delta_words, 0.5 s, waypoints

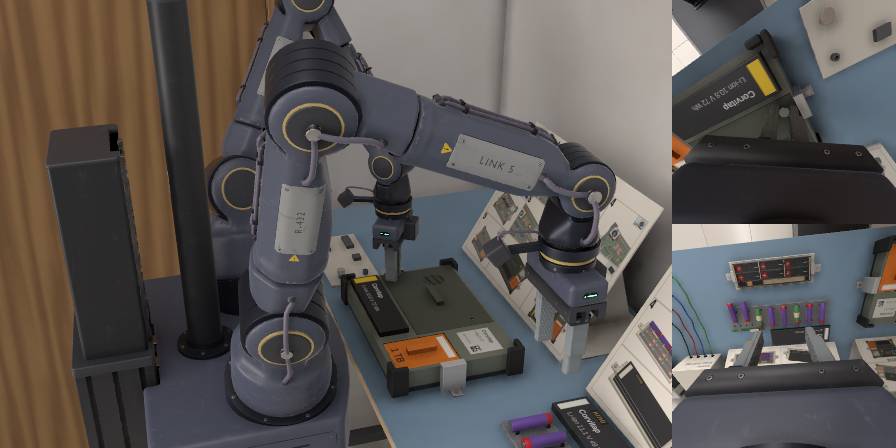R 254 602 849, 0 100 0, -25 0 97, 60. L 84 783 1356, 1 100 0, 31 0 95, 14. Base. Camera 845, -1 45 89, 100 3 0

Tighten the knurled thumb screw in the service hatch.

R right 0 L left 2 down 1 cw 66 tipleft 1 close 14 B500500500
